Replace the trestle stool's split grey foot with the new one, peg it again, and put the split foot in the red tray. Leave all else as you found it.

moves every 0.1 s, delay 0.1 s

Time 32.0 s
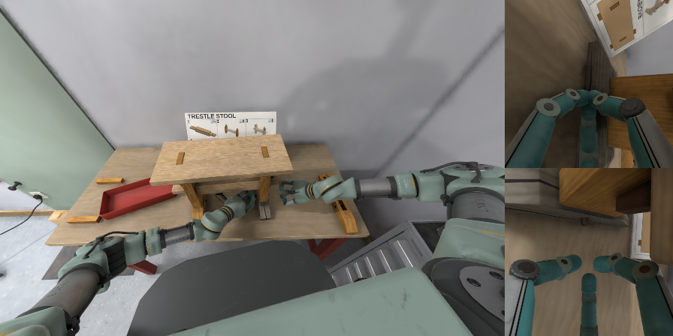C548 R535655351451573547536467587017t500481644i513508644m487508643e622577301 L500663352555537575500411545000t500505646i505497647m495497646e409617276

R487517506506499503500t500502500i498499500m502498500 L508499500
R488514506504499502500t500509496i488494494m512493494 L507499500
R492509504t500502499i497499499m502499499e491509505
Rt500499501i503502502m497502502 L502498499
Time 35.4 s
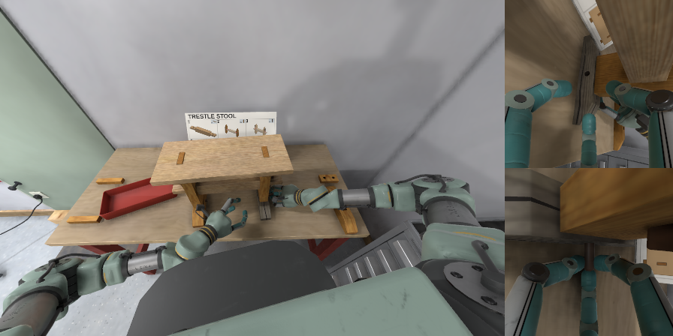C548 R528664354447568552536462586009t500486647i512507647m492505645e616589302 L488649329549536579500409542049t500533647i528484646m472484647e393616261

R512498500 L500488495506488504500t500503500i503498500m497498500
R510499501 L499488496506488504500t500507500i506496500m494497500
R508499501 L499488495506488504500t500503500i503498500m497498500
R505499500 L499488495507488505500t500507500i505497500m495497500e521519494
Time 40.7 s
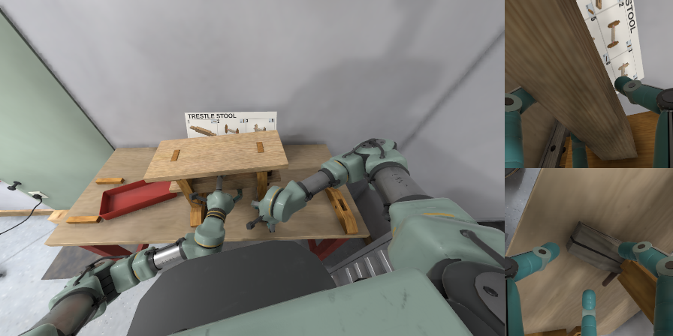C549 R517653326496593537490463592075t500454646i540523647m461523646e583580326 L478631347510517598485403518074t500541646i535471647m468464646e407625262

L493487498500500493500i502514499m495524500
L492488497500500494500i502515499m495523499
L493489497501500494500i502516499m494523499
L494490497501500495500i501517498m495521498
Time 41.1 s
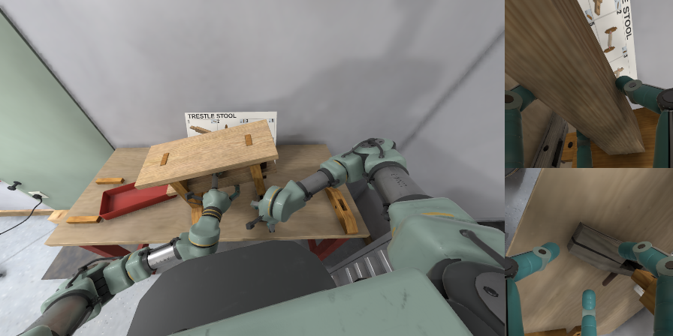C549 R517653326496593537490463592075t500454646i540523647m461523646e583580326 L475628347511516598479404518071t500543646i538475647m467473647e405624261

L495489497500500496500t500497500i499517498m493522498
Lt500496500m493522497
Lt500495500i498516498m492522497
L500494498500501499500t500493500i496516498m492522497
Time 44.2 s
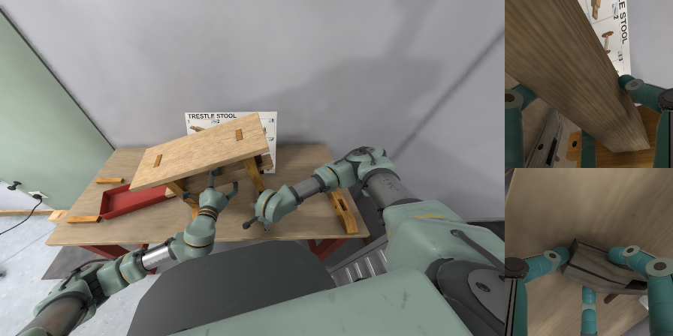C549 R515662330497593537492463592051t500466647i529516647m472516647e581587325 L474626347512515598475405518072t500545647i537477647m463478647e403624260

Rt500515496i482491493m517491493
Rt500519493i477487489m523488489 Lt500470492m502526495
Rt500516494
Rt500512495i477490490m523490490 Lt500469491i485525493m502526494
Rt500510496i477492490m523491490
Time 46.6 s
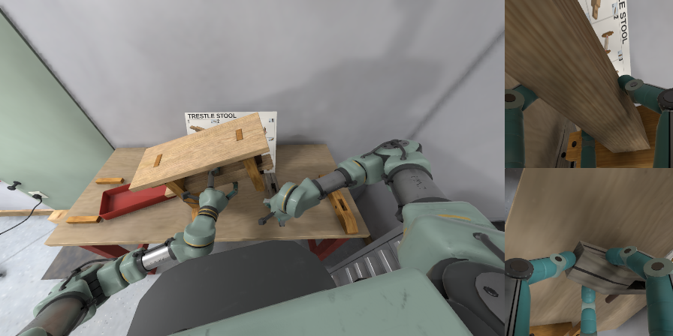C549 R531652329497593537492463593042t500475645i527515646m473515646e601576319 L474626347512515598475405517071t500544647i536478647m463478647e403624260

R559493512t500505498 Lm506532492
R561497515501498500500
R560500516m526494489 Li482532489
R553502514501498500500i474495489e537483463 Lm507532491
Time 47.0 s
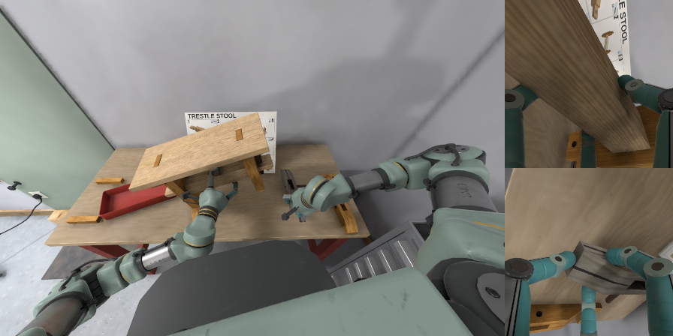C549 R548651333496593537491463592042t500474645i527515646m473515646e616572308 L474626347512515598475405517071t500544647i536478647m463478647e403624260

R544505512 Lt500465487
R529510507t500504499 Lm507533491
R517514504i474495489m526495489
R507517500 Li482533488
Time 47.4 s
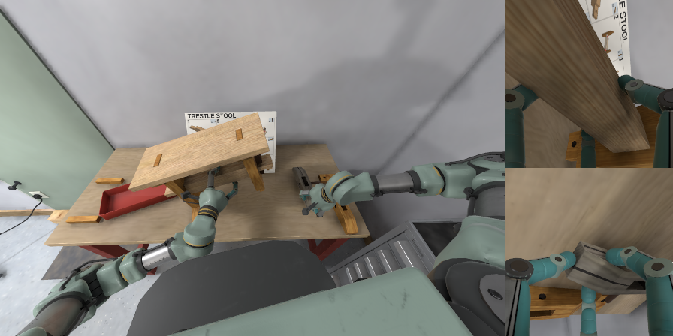C549 R564653338495593537490462592042t500474645i527515646m473515646e627567297 L473626347512515598475405518070t500544647i536478647m464478647e403624260

R502518499t500503499i474496489
R500516498
R500514498500500500500t500502499i482493493m519493493 Lm507534490
R500508498t500501500i493499498m507499498 Li482534488
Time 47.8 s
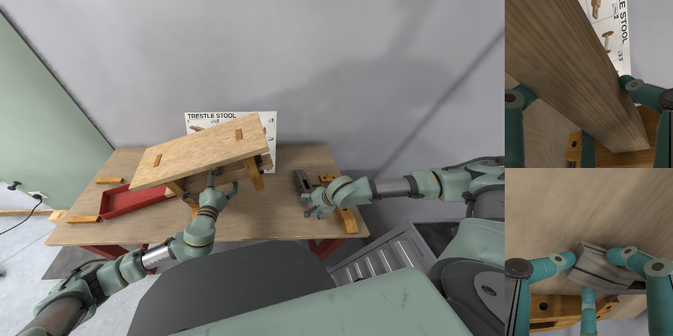C549 R566659338496593537490463592043t500474645i527515646m473515646e626570297 L473626347512515598475405518070t500544646i536478646m464478647e403624260

Rt500499500i501500500m499501500
Rt500498500i501502500m498502500 Lm508534491
Rt500497500i502502500m498502500 Lm508534490
Rt500496500i503503500m497503500 Li481534487
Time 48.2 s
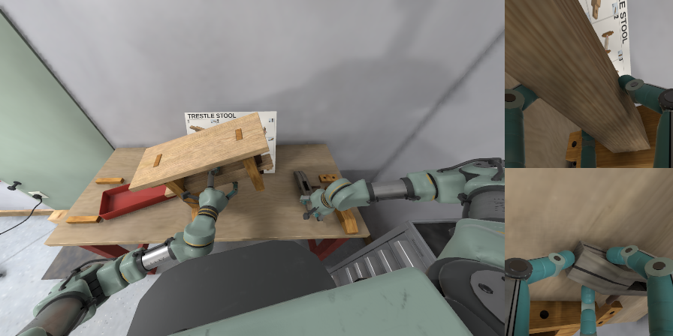C549 R566662338496593537490463592046t500473645i529515646m471516646e626571297 L473626347512515598474405518070t500544646i536478646m464478646e403624260

Rt500487501i510507500m490507500 Lm508535490
Rt500487501i508505500m491506500
Rt500489501m494504500 Li481535487
hold
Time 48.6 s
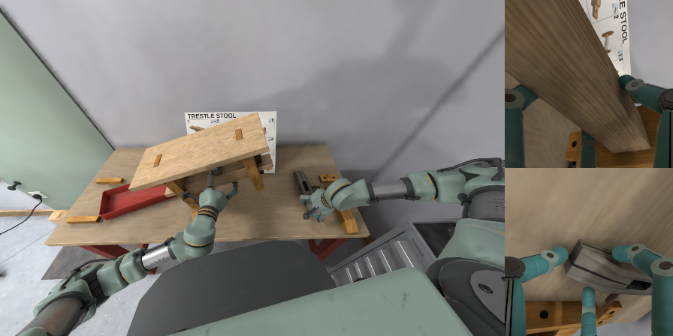C549 R566662338496593537490463592065t500462646i536520646m464521647e626571297 L474626347512515598474405518070t500545646i536478646m464478647e403624260

Rt500496501
hold
Rt500496501
Rt500496501 Lm508536490
Rt500495501
hold
Rt500495501 Li480536486m508536489
R500494497t500494501i501501500m499500500
R501484497t500493500
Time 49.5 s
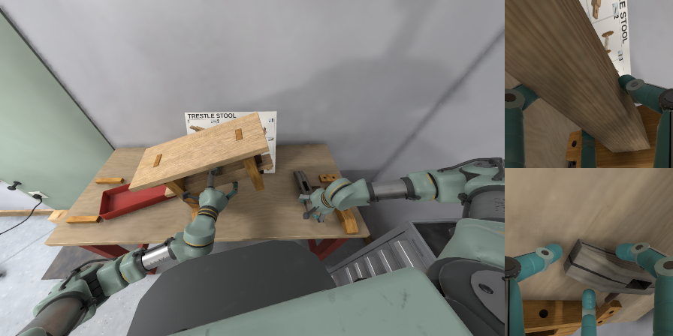C549 R566661338496593537490463592070t500458647i537522646m462522646e626571297 L474626347512515598474405518070t500545646i536479646m464479647e403624260

R506474494t500493500i502501500m499501500 Lt500464487
R512469490t500500499m499501500
R522471483t500502500m499501500
R531477476t500503500
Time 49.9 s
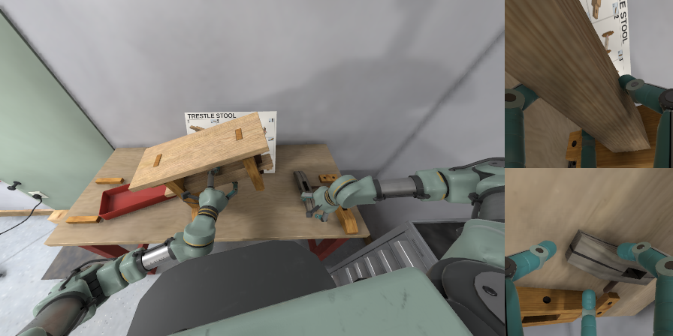C549 R567655337496593537490463592077t500451647i539522646m461522646e629567294 L474626347512515598474405518070t500545646i536479646m464479647e403624260

R540484470500501500500t500502500 Lm509537489
R547491465
R550496463
R549497464
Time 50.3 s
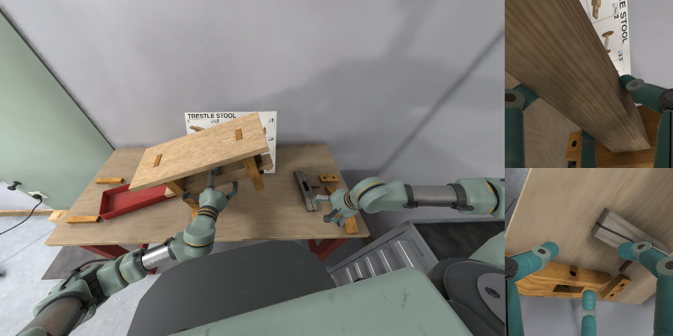C549 R579649328496593537490463592075t500454647i539523646m461523646e638562278 L474626347512515598474405518070t500545646i536479646m464479647e403624260

R544498466500501500500
R538498470
R528498477 Lm508537488
R516498487 Lt500464488i479536486
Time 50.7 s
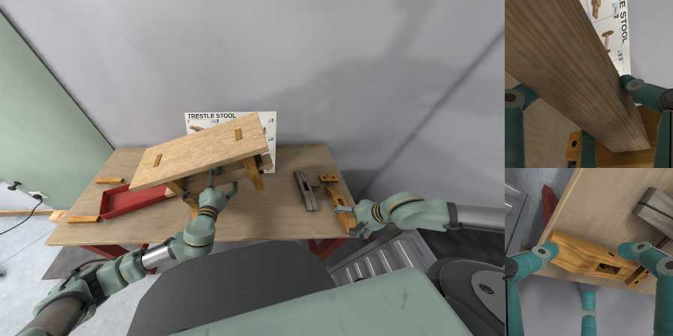C549 R595649318496593537491463592075t500454647i539523646m461523646e644556260 L473626347512515598474405518070t500545646i536479646m464479647e402624260

R507498494
hold
Li479537485m509537488
hold
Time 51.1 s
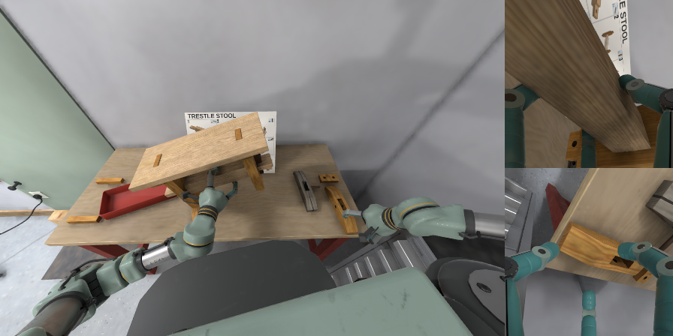C549 R599649315496593537491463592075t500454647i539523646m461523646e644554255 L473626347512515598474405518070t500545646i536479647m464479647e403624260

R500499498
R499505500
R499512501t500501500i499500500m501499500
R498518502i500500501m500499500
R498521503i499500500
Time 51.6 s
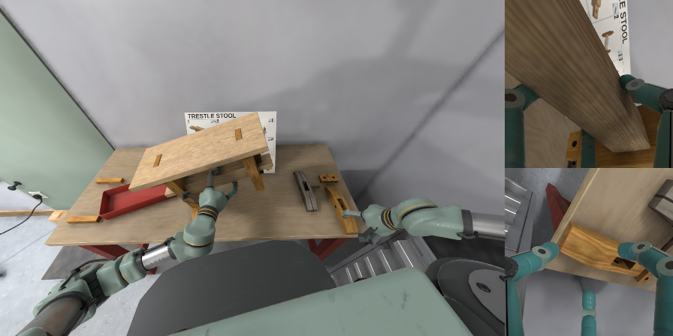C548 R599651315496593537491463592075t500454647i539523646m461523646e644554256 L473626347512515598474405518070t500545646i536479646m464479647e403624260

R499521502t500504499i495497499m505497499
R499519501t500503500i497498500m503499500
R499516499t500505500i496497500m504498500
R499512498t500504501i496498501m504498501
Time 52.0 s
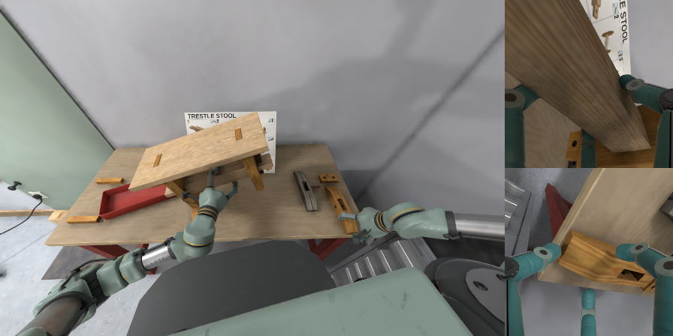C549 R599659316496593537491463592068t500457646i536521646m464521646e643558263 L473626347512515598474405518070t500545646i536479646m464479647e403624260

R499507498t500505500i496498500
Rt500505500i496498500m504498500
Rt500505500i496497500m505498500
Rt500505500i496497500m505497500
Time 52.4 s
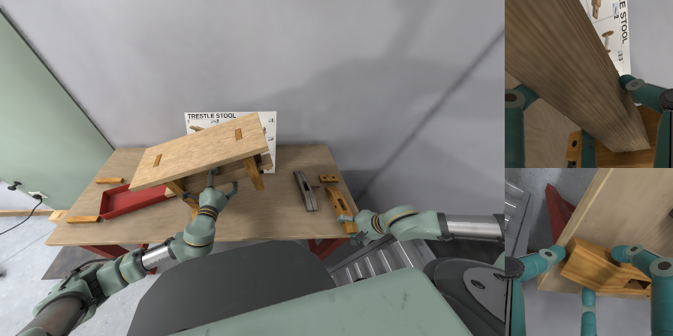C549 R598662316496593537491463592060t500462647i532519647m467519647e642559265 L473626347512515598474405518070t500545646i536479646m464479647e403624260

Rt500502500i496497500 Lm509537487
Rt500499500i495498500m504497500
Ri499500500m505497500
Rt500507498i492496497m508496497
Rt500515496i484491494m516491494
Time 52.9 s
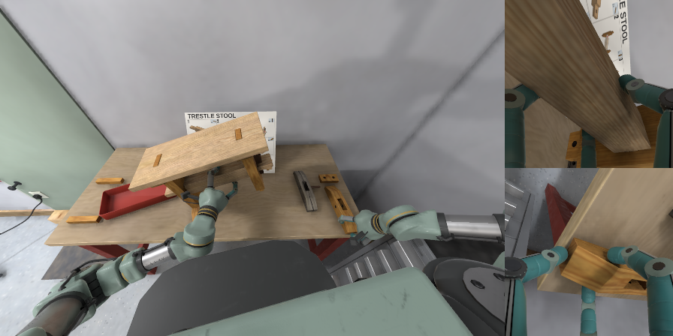C549 R598662316496593537491463592052t500464647i529516647m472516647e642559265 L473626347512515598474405518069t500545646i536479646m464479646e403624260

Rt500520493i477487489m523488489
Rt500517494i477488490
R500497498t500512496i477491490m523490490
R500492498m523491490
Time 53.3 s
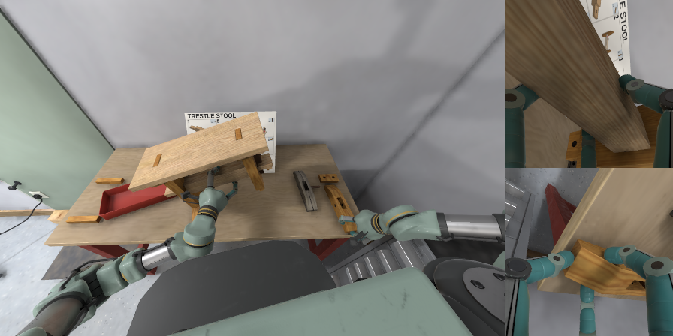C549 R598662316496593537491463593042t500472645i527512646m473513646e642559265 L473626347512515598474405518069t500545646i536479646m464479646e403624260

R499486499i476492491 Li480538484
R497479501i476493490
R494473504501499499500m524492490
R487469510501498500500 Lt500464488
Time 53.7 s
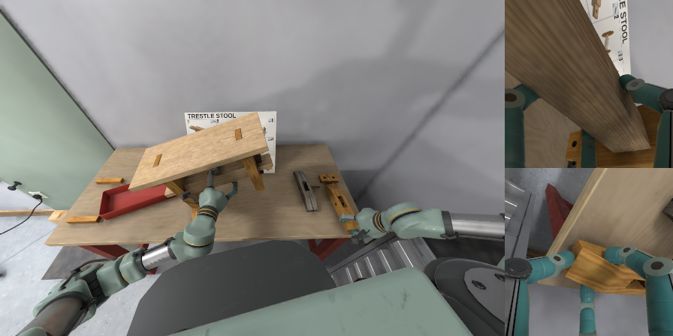C549 R598658317496593537492463593042t500473645i527513646m473513646e643557263 L473626347512515598474405518069t500545646i536479646m464479646e402624260

R479467515501498500500
R468470522501498500500t500509497i475493490m525493490
R459475527501498500500
R450482529e483513555
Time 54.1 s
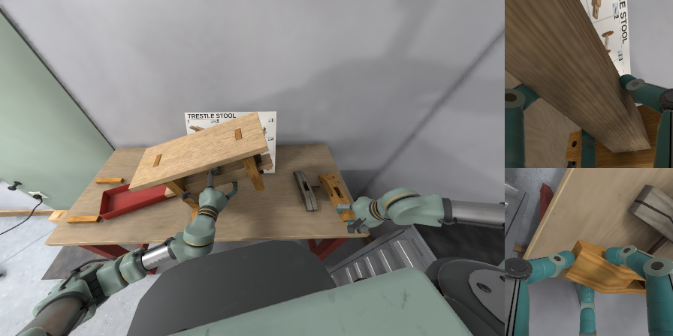C548 R591648323496593537489463592042t500473645i527514646m473513646e643557264 L473626347512515598474405518069t500545646i536479646m464479646e402624260

R445488528i475494489m525493489
R441492523501499500500 L499495498499500501500m509537488
R439495516t500508497i474494489m525494489
R436499507i475494490m525495490
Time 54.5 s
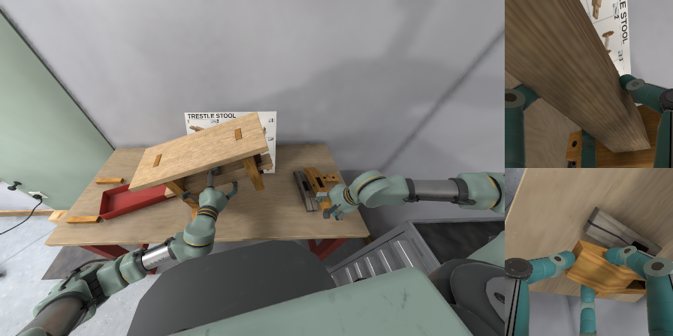C549 R573645332495593537488463592042t500474644i527514646m473514646e636561282 L473626347512515598474405518069t500545646i536479646m464479646e403624260

R435501500
R437505494
R441508490t500506498i475495490
R449510488m525495490
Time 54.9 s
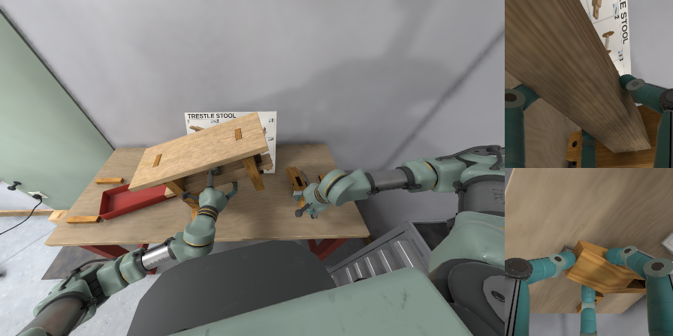C549 R552647333495593537488463592042t500474644i527515646m473515646e623567302 L473626347512515598474405518069t500545646i536479646m464479646e403624260

R458510488
R473506491t500505499
hold
hold
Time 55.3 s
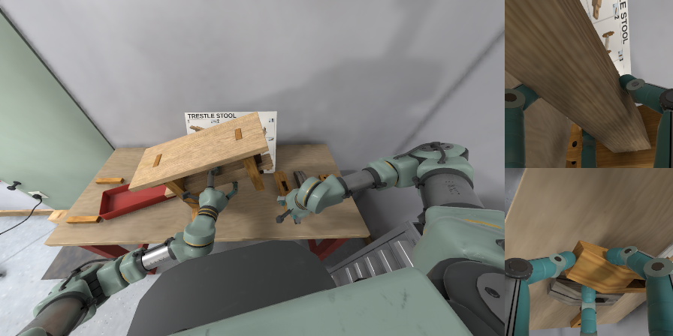C549 R539650330495593537488463592042t500474644i527515646m473515646e609574314 L474626347512515598474405518069t500545646i536479646m464479646e403624260

Ri474495489
Rt500504498m526495489 Lt500465489
Rm526496489
R496500498501500498500t500504499i474496489 L500495498499500501500
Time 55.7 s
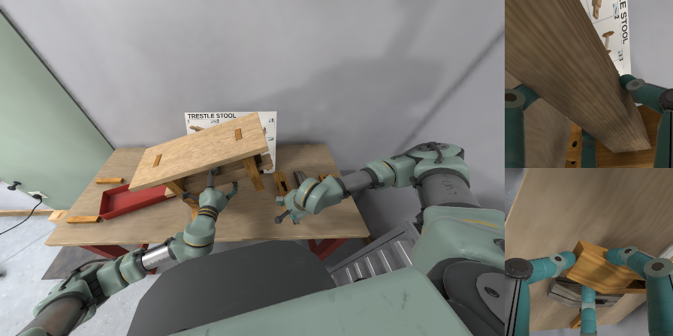C549 R539650330495593537488463592042t500474644i527515646m473515646e608574314 L474626347512515598474405518069t500545646i536479646m464479646e403624260

R489504496503500494500t500503499e473505517
R480509496504500491500
R473513497504500489500i474495489
R470515499504500491500
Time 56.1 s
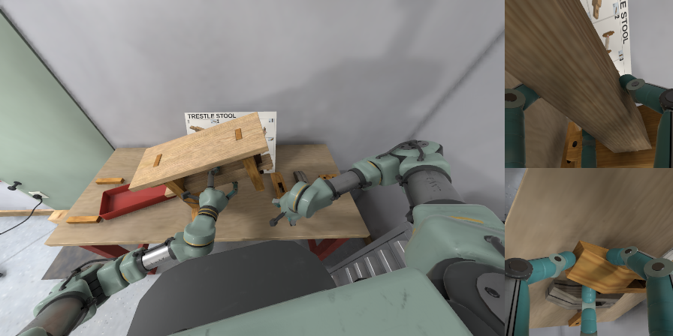C549 R534654329502592539485461591043t500474644i527516646m473515646e597577321 L474626347512516598474405518069t500546646i536479646m464479646e403624260

R470514500503500494500t500503500 Lm509536488
R471511500 Li480537484
R473508499
R475506498 L501496498499500502500
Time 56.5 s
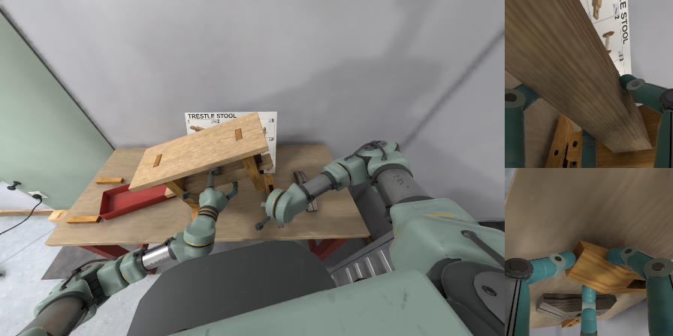C549 R526658330507591541483461590043t500474645i527516646m473515646e586581325 L474626347512516598474405518069t500546646i536479646m464480646e403624260

R478505497 L503498498499500503500
R482505497 L506500498499500505500
R487504497 L508501499499500506500
R492503497 L509502499498500506500m509536489
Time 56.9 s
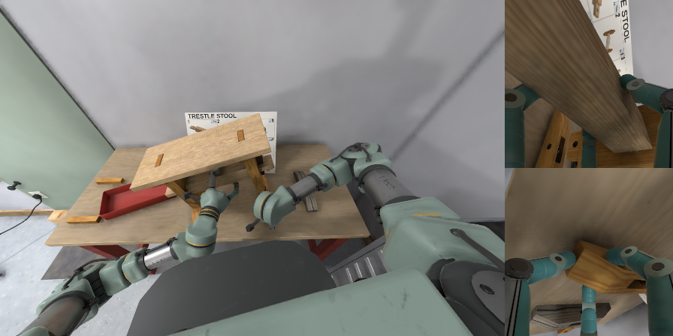C549 R519661330508591541483461590043t500474645i527516646m473515646e578584327 L475627347511516598477404518069t500546646i536479646m464480646e404624260

L509502499498500507500
L509502499498500507500
L508502499499500506500
L506500499499500504500
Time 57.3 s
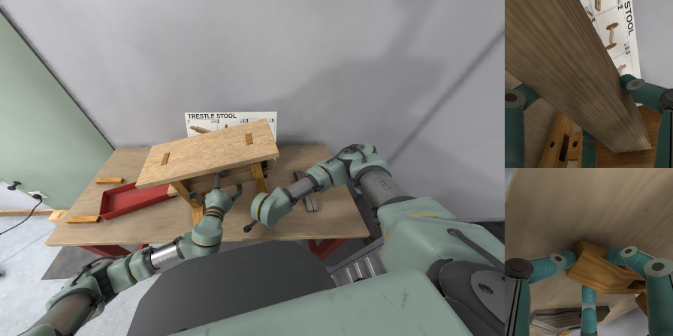C549 R517662330507591541483461590043t500474645i527516646m473515646e575586327 L478630347510518598484403520070t500546646i536479647m464480647e407625262

hold
Lm509536489
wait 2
Rt500502499 Lm509535489
hold
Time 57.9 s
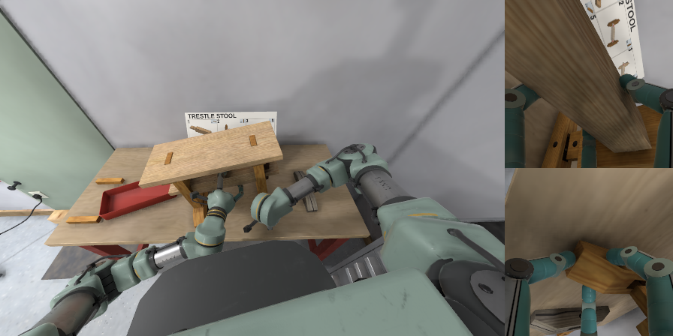C549 R517662329507591541483460590043t500474645i527516646m473515646e575586327 L479631347510519598486403520070t500546646i536479646m464480647e409625262

L500494497i481537484
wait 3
L501494497
R501498498
R501498498501499499500 Lm510535488
R502498498
R502498498 L500495498
R502498499 Lm510535489
